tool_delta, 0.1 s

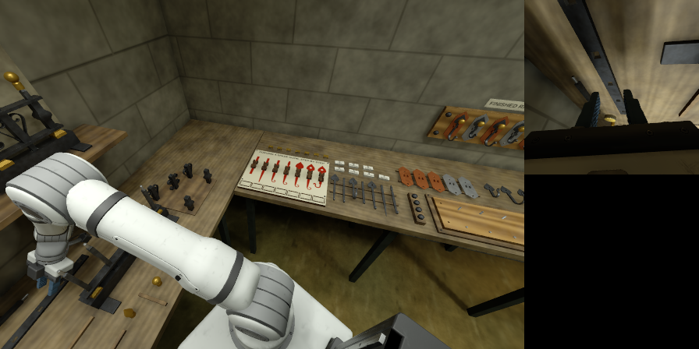R -666 699 214, -39 82 -42, 89 22 -39, 34. Base. Camera 774, 0 70 72, 100 0 0

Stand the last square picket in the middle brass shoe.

R453500544498498507500 B500500500
